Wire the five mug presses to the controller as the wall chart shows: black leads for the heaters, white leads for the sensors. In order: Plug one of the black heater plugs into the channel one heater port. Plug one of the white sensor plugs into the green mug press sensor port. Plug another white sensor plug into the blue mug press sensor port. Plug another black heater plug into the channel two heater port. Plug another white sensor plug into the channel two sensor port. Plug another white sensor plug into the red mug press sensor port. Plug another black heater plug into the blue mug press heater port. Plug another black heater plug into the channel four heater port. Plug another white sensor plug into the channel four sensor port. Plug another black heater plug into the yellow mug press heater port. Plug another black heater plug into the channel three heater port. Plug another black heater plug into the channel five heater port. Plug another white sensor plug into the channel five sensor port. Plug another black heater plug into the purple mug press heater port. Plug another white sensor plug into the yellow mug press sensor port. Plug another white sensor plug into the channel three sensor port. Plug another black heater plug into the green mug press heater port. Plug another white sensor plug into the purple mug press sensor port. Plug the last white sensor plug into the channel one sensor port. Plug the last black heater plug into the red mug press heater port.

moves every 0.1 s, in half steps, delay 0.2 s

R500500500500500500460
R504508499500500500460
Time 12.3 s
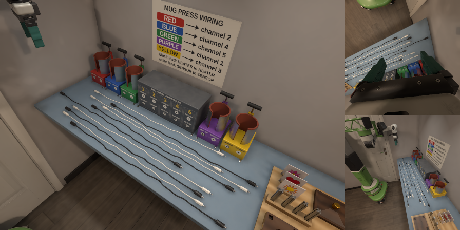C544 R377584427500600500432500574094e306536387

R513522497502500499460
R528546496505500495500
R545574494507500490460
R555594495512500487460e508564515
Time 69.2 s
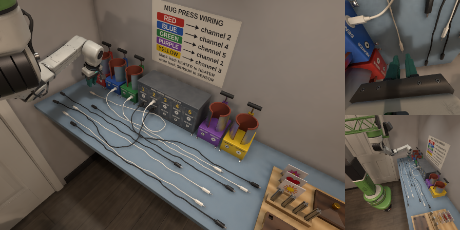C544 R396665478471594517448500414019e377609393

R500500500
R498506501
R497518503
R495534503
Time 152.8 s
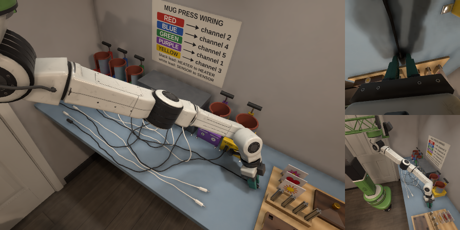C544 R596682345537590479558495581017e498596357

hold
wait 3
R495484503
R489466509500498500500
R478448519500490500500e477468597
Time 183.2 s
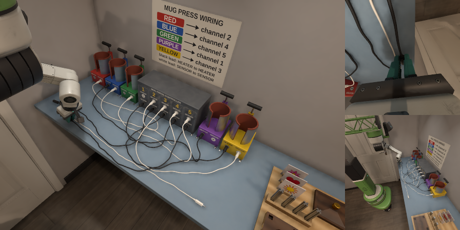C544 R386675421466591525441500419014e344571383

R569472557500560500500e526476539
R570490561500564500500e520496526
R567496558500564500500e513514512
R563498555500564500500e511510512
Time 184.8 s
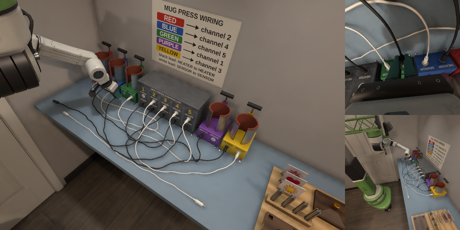C544 R436674465523591535417500555014e366573406

hold
hold
hold
hold
R501500502
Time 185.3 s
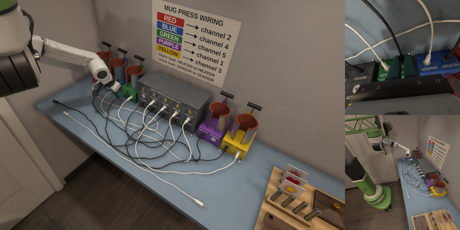C544 R437674467523591535417500555014e368574407

R504500507
R507500510
R509498511
R509498511
R509500513
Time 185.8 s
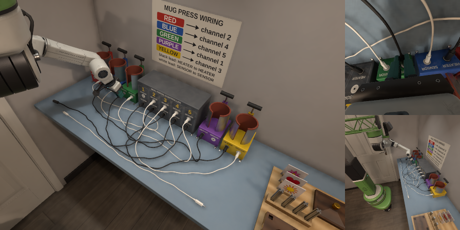C544 R438675469523591535417500555014e370574408

R510500515
R510500515
R510500515e512500508
Re507498504
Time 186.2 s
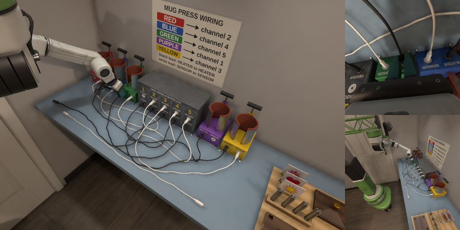C544 R439674470523591535417500555014e371575409

hold
hold
R501500502
R499500498
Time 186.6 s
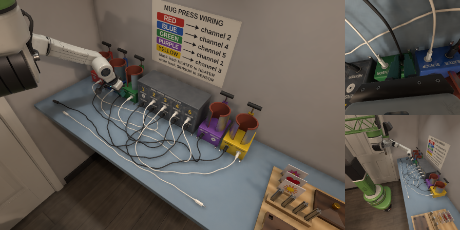C544 R440674471523591535417500555014e372574409

R499500496
hold
hold
R500498500500500500500
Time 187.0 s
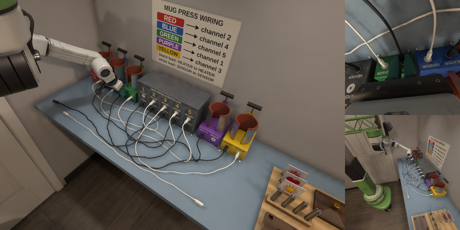C544 R440674471523590536417499555014e371574409

hold
hold
hold
R500500500500500500513
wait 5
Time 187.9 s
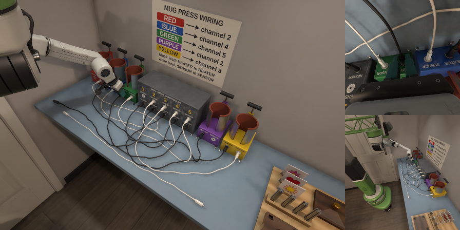C544 R440675471523590536417499555027e371575409

R497492495
R493478488
R488458478498502499493
R481430465498508499500
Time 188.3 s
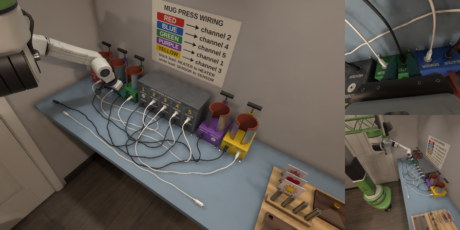C544 R439673470523590536417500555027e370573409

R484418452498514499500e437470459
R506430435499518502500e444498455
R535456420499520502500e472502475
R563480410498524501500e500500500
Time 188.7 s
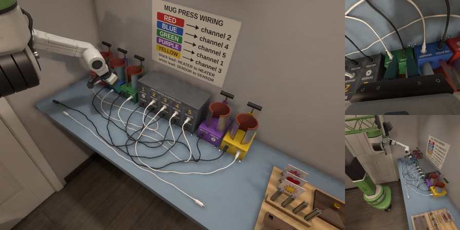C544 R437658460526591533422500562020e359568401

R578494401498528501500e517502515
R583500399498534501500e527506522
R583500399498536501500e534508526
R583500399498538501500e543508531
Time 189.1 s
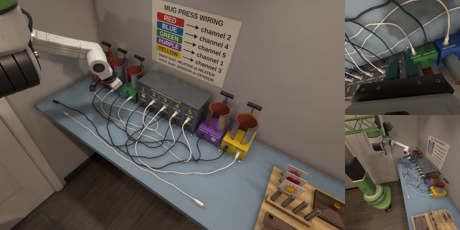C544 R452655439531591526436500577020e361568403

R583500397499538502500e552510536
R583500399499540502500e562512538
R581500398498542501500e570512539
R581500396498542501500e580512539
